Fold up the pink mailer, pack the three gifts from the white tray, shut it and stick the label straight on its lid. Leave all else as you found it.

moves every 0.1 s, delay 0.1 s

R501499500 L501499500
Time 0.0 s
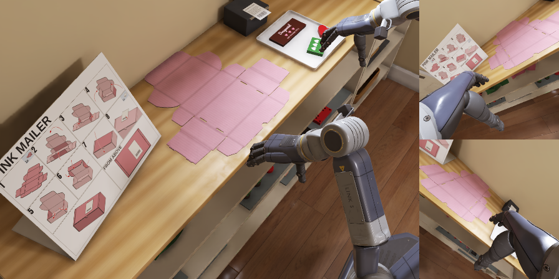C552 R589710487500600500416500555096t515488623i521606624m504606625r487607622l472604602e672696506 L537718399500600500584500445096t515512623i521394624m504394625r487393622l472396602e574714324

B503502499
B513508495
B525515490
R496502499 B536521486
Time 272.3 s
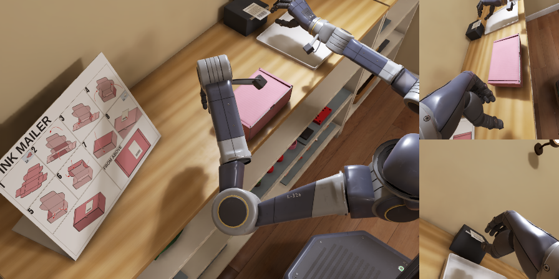C552 R552734563438552559463414536022t515528624i521566626m504565626r487566622l473568609e649742472 L504725447499599486491486401038t515509621i520459621m504454623r488449622l472447610e510700359

R489510513504501504500
R489505513
R490500512
R492498510
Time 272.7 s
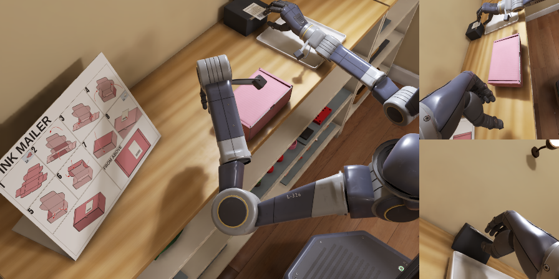C552 R547739569437547562466412533022t515528624i521566626m504565626r487566622l473568609e637742471 L504725447499599486491486401038t515509621i520459621m504454623r488449622l472447610e510700359

R495498506
hold
hold
Rt500501500i500499500m500499500r500498500l500499500
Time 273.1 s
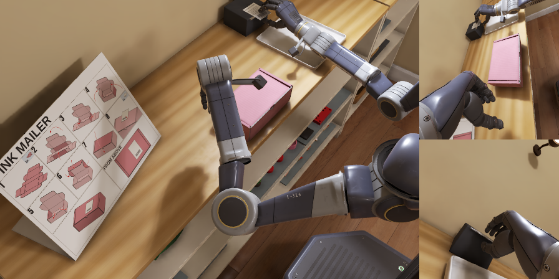C552 R545739571437547562467412533022t515528624i521566626m504565626r487566622l473568609e635741472 L504725447499599486491486401038t515509621i520459621m504454623r488449622l472447610e511700358

R501499500t500505500i500495500m500494500r500494500l500495500
Ri500495500
Rt500505500i500494500m500494500r500494500l500495500
Rt500504500i500494500m500494500r500494500l500495500
Rt500504500i500494500m500494500r500494500l500495500
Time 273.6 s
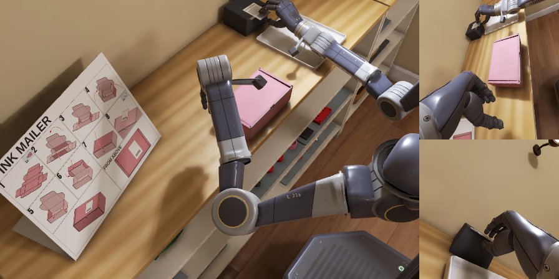C552 R545739572437547562467412533010t515534624i521559626m504559626r487558622l473562609e635741473 L504725447499599486491486401038t515509621i520459621m504454623r488449622l472447610e511700358

Rt500504500i500494500m500494500r500494500l500494500
Rt499504500i500494500m500495500l500494500
Rt500505500m500499499l500495500
Rt500506500i500498499
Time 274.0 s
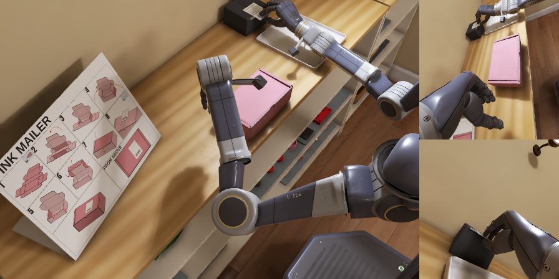C552 R545738571437547562467412533002t515536625i521553626m504554627r487552622l473555610e635741473 L504725447499599486491486401038t515509621i520459621m504454623r488449622l472447610e511700359

Rt500505498i499495498m500496498r500495499l500495500
Rt501508497i499493498m500495499
Rt501513495i499492497m500494498r501497499
Rm500496499r501498499
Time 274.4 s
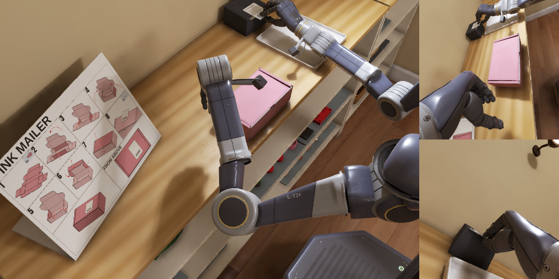C552 R545738572437546562467411532000t515537625i521551626m504552626r487549622l473550610e635741473 L504725447499599486491486401038t515509621i520459621m504454623r488449622l472447610e511700359

hold
R501499499t501511496
R501494499m501496498
R501490499
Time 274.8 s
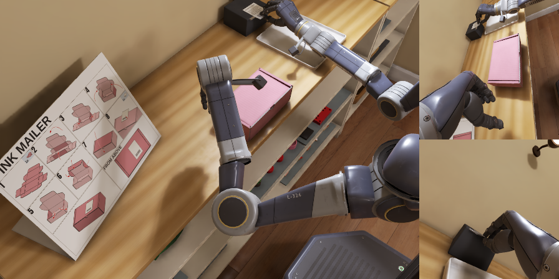C552 R545737572437547562467412533000t515539624i521551626m503551626r487550622l473549610e636741473 L504725447499599486491486401038t515509621i520459621m504454623r488449622l472447610e511700359

R501486499499500500500
R502480498499500499500
R503473497498500498500
R504470497497500497500
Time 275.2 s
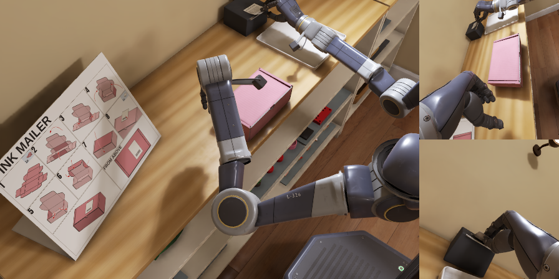C552 R545731571437548561465412534000t515540624i521551626m504551626r488548621l473549610e641739478 L504725447499599486491486401038t515509621i520459621m504454623r488449622l472447610e511700358

R504471496497500497500
R504480497498500498500
R502492497499499499500
R500498498
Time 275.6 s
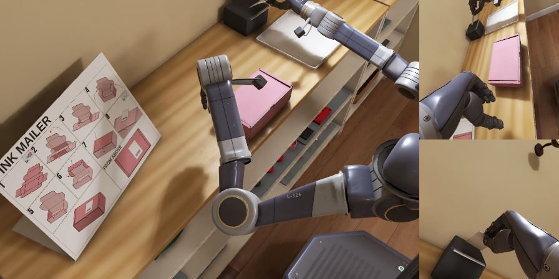C552 R547721570439553560463415537000t515540624i521551626m504551626r488548621l473549610e650732487 L504725447499599486491486401038t515509621i520459621m504454623r488449622l472447610e511700359

hold
hold
hold
hold
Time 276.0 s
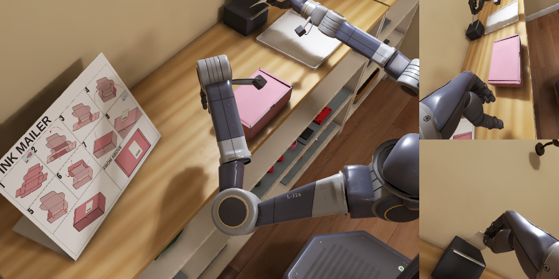C552 R546721570439553559462415537000t515540624i521551626m504551626r488548621l473549610e651732487 L504725447499599486491486401038t515509621i520459621m504454623r488449622l472447610e511700359

hold
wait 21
R502498497500500499500
R508495485497500497500
R516493472494499494500
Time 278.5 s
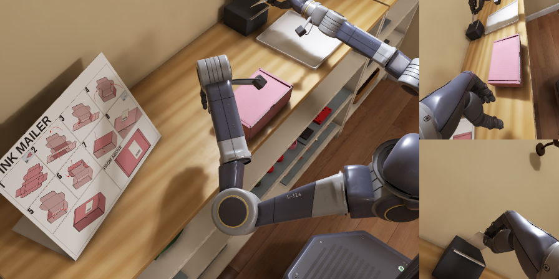C552 R548720568440555558461417539000t515540624i521551626m504551626r488548621l473549610e654731489 L504725447499599486491486401038t515509621i520459621m504454623r488449622l472447610e511700358

R520493463492499491500
R522494458491498489500
R523494456490498489500
R523494456490498489500
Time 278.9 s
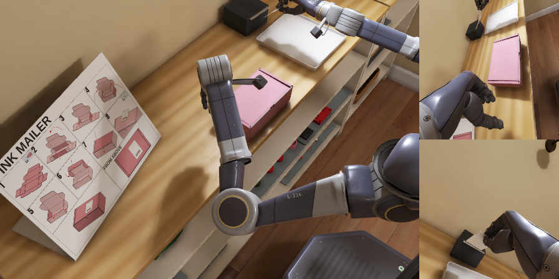C552 R557718550448570549449428548000t515540624i521551626m504551626r488548621l473549610e672719494 L504725447499599486491486401038t515509621i520459621m504454623r488449622l472447610e511700358

R522494455490498489500
R523494455490498489500
R523493455490498488500
R522493455490498488500e512468510
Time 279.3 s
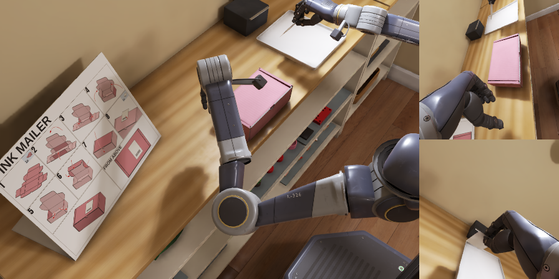C552 R568716530459584536437445555000t515540624i521551626m504551626r488548621l473549610e682707497 L504725447499599486491486401038t515509621i520459621m504454623r488449622l472447610e511700359

R516494454491498490500e505474510
R507495452493498493500e493485511
R494498452e478497514
R482501454501499501500
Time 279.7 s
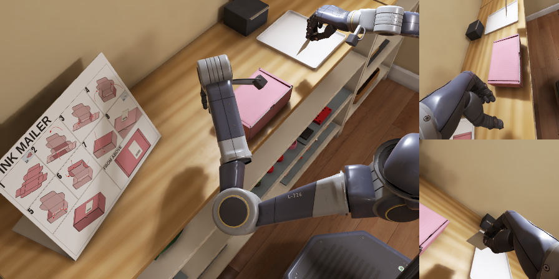C552 R571715510468591527431458559000t515540624i521551626m504551626r488548621l473549610e680701501 L504725447499599486491486401038t515509621i520459621m504454623r488449622l472447610e511700359

R473503457503499504500
R469504459505500506500e448519509
R469506463508500509500e450520502
R471508467510500512500e458523494
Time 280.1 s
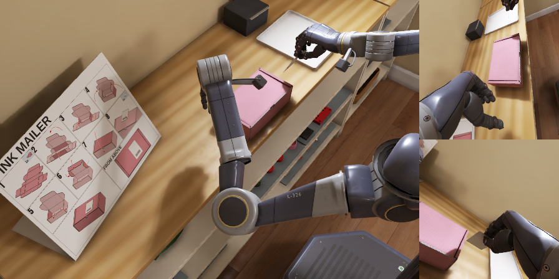C552 R558717493459585534435447554000t515540624i521551626m504551626r488548621l473549610e658709504 L504725447499599486491486401038t515509621i520459621m504454623r488449622l472447610e511700359

R473509472511500513500e466523490
R475509476511500514500e472519489
R477509479511500514500
R477509480512500514500
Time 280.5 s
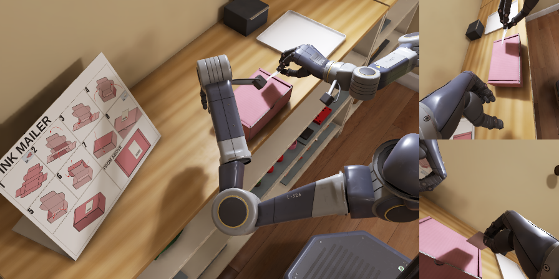C552 R546721482444569547448427544000t515540624i521551626m504551626r488548621l473549610e645718500 L504725447499599486491486401038t515509621i520459621m504454623r488449622l472447610e511700359

R477509480512500514500
R477509481511500514500e474511487
R483507485509499511500
R493503492
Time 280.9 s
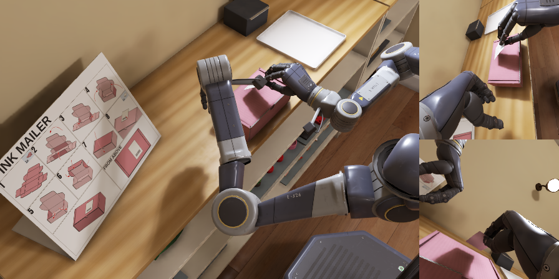C552 R535724475433548556463412531000t515540624i521551626m504551626r488548621l473549610e635723494 L504725447499599486491486401038t515509621i520459621m504454623r488449622l472447610e511700359

hold
hold
hold
hold
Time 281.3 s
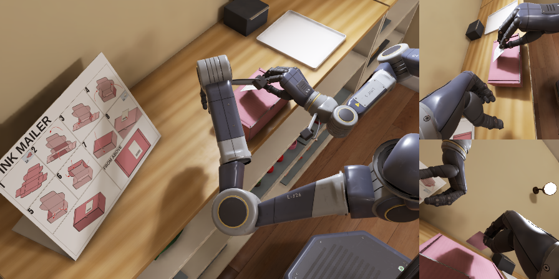C552 R535724474432547556464412530000t515540624i521551626m504551626r488548621l473549610e635724494 L504725447499599486491486401038t515509621i520459621m504454623r488449622l472447610e511700358

hold
hold
R501499500
Rt500509497m500498499
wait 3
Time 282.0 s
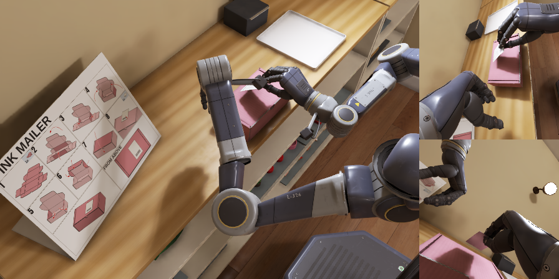C552 R535724474432547556464412530000t515540624i521551626m504552626r488548621l473549610e635723494 L504725447499599486491486401038t515509621i520459621m504454623r488449622l472447610e511700358

hold
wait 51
Lt500516494i501482505m500483502r500488500l500491500
Lt500510498i501477504m500482502r500486500l500486500
Lt500503501r500489500
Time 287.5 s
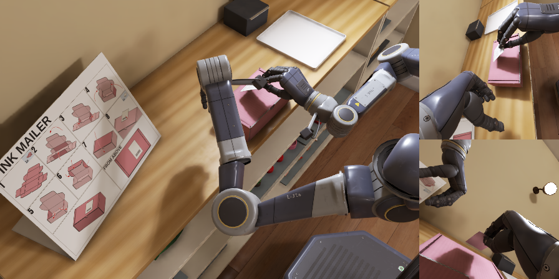C552 R535724474432547556464412530000t515540624i521551626m504552626r488548621l473549610e635723494 L504725447499599486491486401063t515520618i521444625m504441625r488439622l472439610e511700358

Lt500494504
hold
Lt500490503
Lt500487502
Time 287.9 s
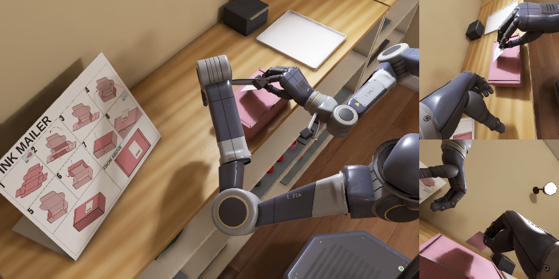C552 R535724474432547556464412530000t515540624i521551626m504552626r488548621l473549610e635723494 L504725447499599486491486401062t515513623i521436625m504436625r488435622l472433610e511700358

hold
Lt500492500
Lt500487500
Lt500486500
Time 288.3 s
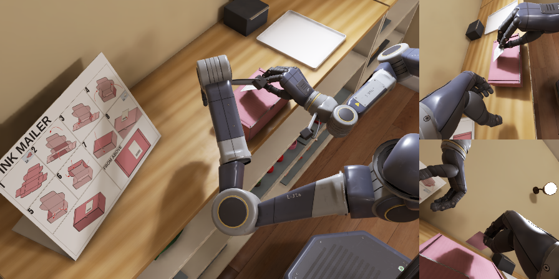C552 R535724474432547556464412530000t515540624i521551626m504552626r488548621l473549610e635723494 L504725447499599486491486401047t515498624i521436625m504436625r488435622l472433610e511700358

Lt500486500
Lt499485500
Lt499485500
Lt500489500
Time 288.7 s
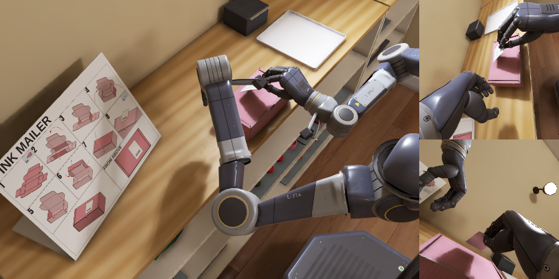C552 R535724474432547556464412530000t515540624i521551626m504552626r488548621l473549610e635723494 L504725447499599486491486401028t515479624i521436625m504436625r488435622l472433610e511700358

Lt501489498i500506498m500503499
Lt500497500i500499500m500499500
Lt500494499i500502500m500501500
Lt501484496i500507498m500504499
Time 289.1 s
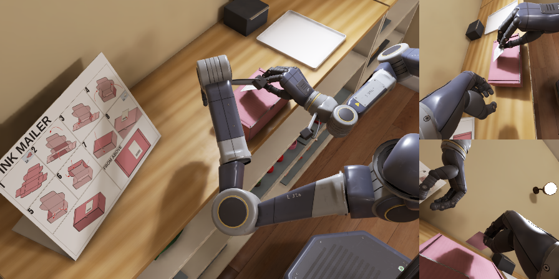C552 R535724474432547556464412530000t515540624i521551626m504552626r488548621l473549610e635723494 L504725447499599486491486401019t515471624i521437625m504436625r488435622l472433610e511700358

Lt500498500i500501500m500501500
Rt501508497m500496498 Lt500505502i500495501m500498501
Lt499509503
hold
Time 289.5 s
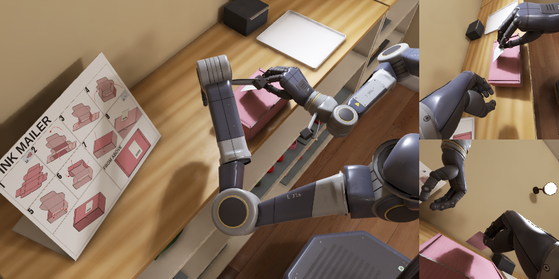C552 R535724474432547556464412530000t515540624i521551626m504551626r488548621l473549610e635723494 L504725447499599486491486401018t515469624i521436625m504436625r488435622l472433610e511700358

Li500499500m500499500
hold
hold
L506501512497506502500t500494500i500504500m500505500r500505500l500506500
R500500500 L511502525494513504500
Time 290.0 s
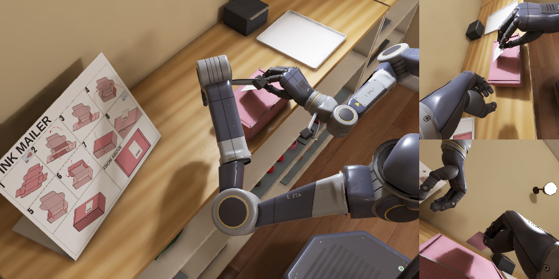C552 R535724474432547556464412530000t515540624i521551626m504551626r488548621l473549610e635723494 L505725449498599485488484402018t515469625i521436625m504437626r488436622l472435610e510699361

R499506502501501500500 L514502530493515504500t500494500i500504500m500505500r500505500l501506500
R497512504 L514502530493515504500t500495500i500505500m500506500r500505500l501507500e502481539
R498512502 L514501529493515504500t500495500m500505500r500505500l500506500
R500510499 L514501528494515504500t500495500i500505500m500506500r500505500l500506499
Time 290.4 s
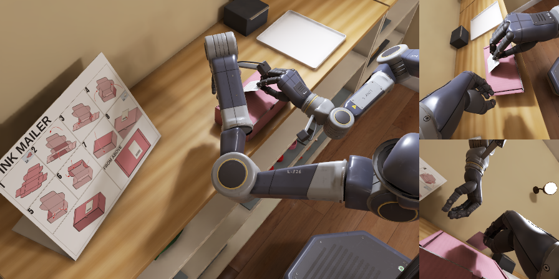C552 R534728475433547557464412530000t515540624i521551626m504551626r488548621l473549610e634724493 L510726462487596475467472410004t515462625i521442625m504444626r488443622l472444610e511691379

R503508498500500499500 L515503529494515504500t500495500i500505500m500505500r500506500
R504507497 L516504529494514504500i500505500
R505508496498500498500 L519506526496509503500t500498499i500501499m500501499
R505508496497500496500 L521509522498504502500t501488496i499505498m500503498
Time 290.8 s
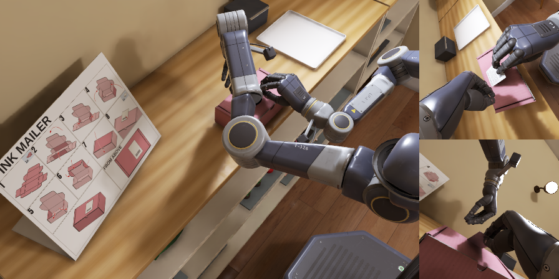C552 R535732474434549557462413531000t515540624i521551626m504551626r488548621l473549610e635725492 L517728475477593471452463420000t515458625i521447626m504449626r487449622l472447609e518687396

R504507496496500495500 L521511519500502501500t503476490i499512495m500507497
R503507497496500495500 L520510516t503473487i499514494m501508496
L512506509t502484493i499510496m501505498e506499509
Lt501495497i500505498m500502499
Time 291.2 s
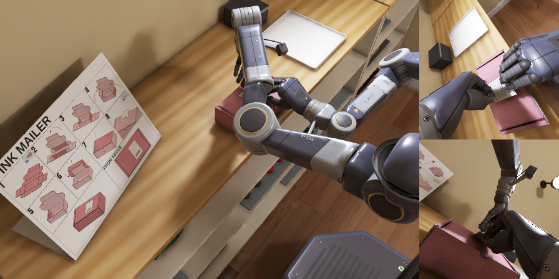C552 R536735474437556554457417535000t515540624i521551626m504551626r488548621l473549610e636726492 L524732482476592471451462422000t515453623i521446626m505450625r488449622l472447609e523687402

L500499499t500501499i500502499m499500500
R500499498 Lt500500499
L501500499
L501505498
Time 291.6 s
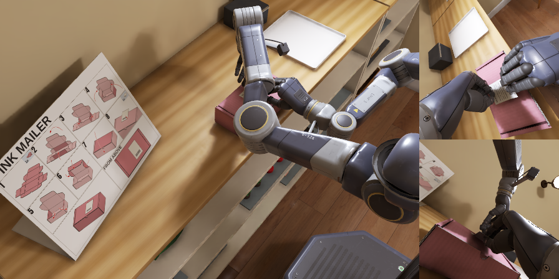C552 R536735473437556554457417535000t515540624i521551626m504551626r488548621l473549610e636727492 L524733482476593471451462421000t515456623i521446625m503450625r488449622l472447609e522687402

L502510497i500502500
L501512497
Rt500508497m500498499 L501512497
L501510497
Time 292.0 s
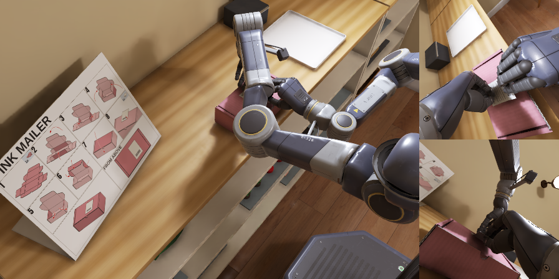C552 R536735473437556554457417535000t515540624i521551626m504551626r488548621l473549610e636727492 L525737481476593471451463421000t515456623i522447626m503450625r488449622l472447609e522690401

L500509497
L499512496
L498514495
Li500497501
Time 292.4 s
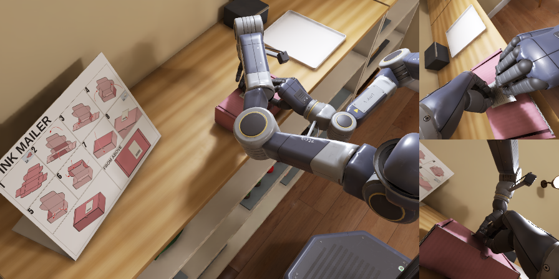C552 R536735473437555554457417535000t515540624i521551626m503551626r488548621l473549610e636726492 L525739482476593472451464421000t514459624i521452624m504451624r488449622l472447609e522691401

L497512494
Lt501495499i501495502
Rt500506498i500495498
R500499500t500502500i500498500m500499500 Lt501496498i501494502
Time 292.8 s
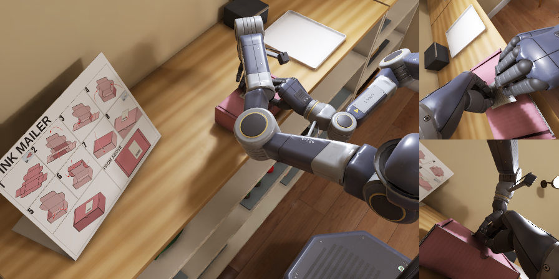C552 R536735473437555554457417535000t515540624i521551626m503552626r488548621l473549610e636727492 L525739482476593472451464421000t513460624i521452623m504452624r488449622l472447609e523691401

R499498500t500499500i500501500m500501500r500501500l500501500 Lm500499501
R499498501t500498500i500502500m500502500r500503500l500503500
R498498501t500496500i500504500m500504500r500504500l500504500
R498497500t499495500i500505500m500505500r500505500l500505500
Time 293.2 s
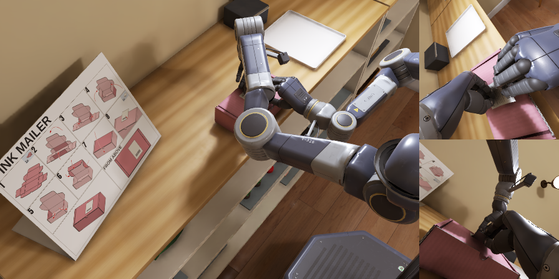C552 R536735474437556554457417535001t516537624i521553626m503554626r488550621l473552609e636726492 L525739482476593472451464421000t513460623i521452623m504452624r488449622l472447609e523691401

R498497500t499489500i500511500m500510500r500510500l500515500 Lt500496499i501493503
Rt499489500i500509500l500512500
R499498499t499490500r500509501 Li502493503
R501498497t499494500 Lt500497499
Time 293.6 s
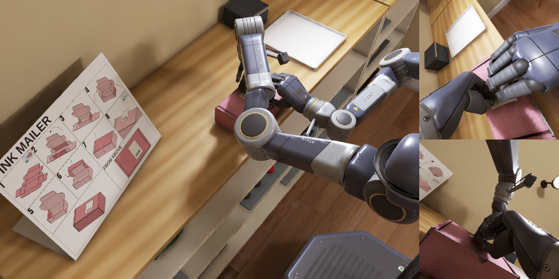C552 R536734474437556554457417535023t515526624i521563626m503563626r488560621l473565609e636726492 L525739482476593472451464421000t513460624i521452623m504452624r488449622l472447609e523691401

R504498495m501500500
R506498493 L497511494m500498501
R508497492t498501500 Li501492503
R508496491t498502500e500499501 Lt500496498
